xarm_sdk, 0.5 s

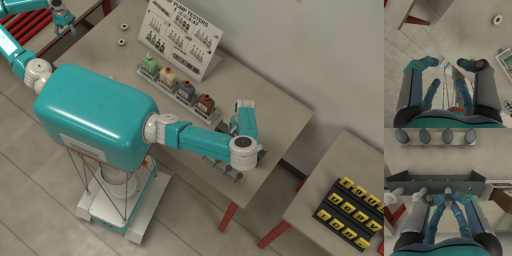R 264 -512 158, 1 0 -100, 86 50 1, 11, tips 0 -11 123, 11 0 123, 0 14 123, -13 0 124. L 350 362 279, -1 1 -100, 97 -24 -1, 50, tips 0 31 123, 32 0 123, 0 -32 123, -31 0 123. Base. Camera -539 -561 1796, 40 13 -91, 39 -92 4
right.set_servo_cartesian([263.8, -511.6, 157.5, 179.4, 0.1, 120.3])
right.set_gripper_position(74)
right.move_thumb(0.0, -10.6, 123.2)
right.move_index(11.4, 0.0, 123.5)
right.move_middle(0.0, 13.9, 123.3)
right.move_ring(-12.7, 0.0, 123.8)
left.set_servo_cartesian([349.6, 362.3, 279.2, -179.4, -0.3, 76.1])
left.set_gripper_position(334)
left.move_thumb(0.0, 31.2, 123.0)
left.move_index(31.5, 0.0, 123.1)
left.move_middle(0.0, -31.7, 122.9)
left.move_ring(-31.3, 0.0, 122.9)
base.move(0.0, 0.0, 0.0)

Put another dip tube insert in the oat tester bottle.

right.set_servo_cartesian([263.7, -511.8, 192.3, 179.4, 0.1, 120.3])
right.set_gripper_position(0)
right.move_thumb(0.0, 0.8, 116.8)
right.move_index(-4.3, 0.0, 113.4)
right.move_middle(0.0, -3.4, 113.9)
right.move_ring(5.3, 0.0, 112.8)
left.set_servo_cartesian([349.6, 362.3, 279.2, -179.2, -0.3, 76.1])
left.set_gripper_position(335)
left.move_thumb(0.0, 31.1, 122.9)
left.move_index(31.2, 0.0, 123.0)
left.move_middle(0.0, -32.2, 122.9)
left.move_ring(-32.0, 0.0, 122.9)
